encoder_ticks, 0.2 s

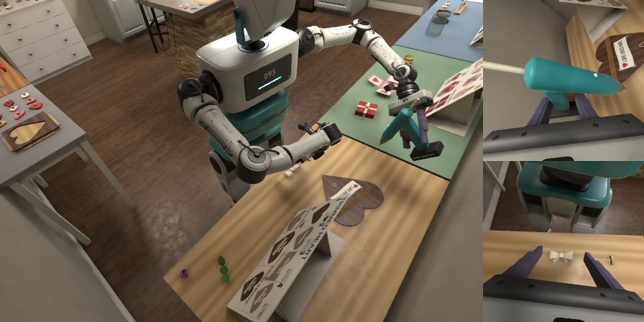R joints 77 4 -99 90 -73 84 -100, 254 42 86, -50 -3 -86, -6 100 0, 106. L joints 42 80 -52 106 -64 27 -99, 557 295 231, 67 -58 -47, -65 -15 -74, 48. Torso joints 391. Base. Camera 731 -514 912, -56 35 -75, 61 79 -9
2928,2096,921,3072,1221,3007,910,106,2524,2962,1458,3252,1325,2351,923,48,391,0,0,2048

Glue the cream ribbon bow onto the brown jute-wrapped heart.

2914,2090,908,3067,1207,3001,894,106,2524,2964,1458,3254,1325,2350,924,47,391,0,0,2048
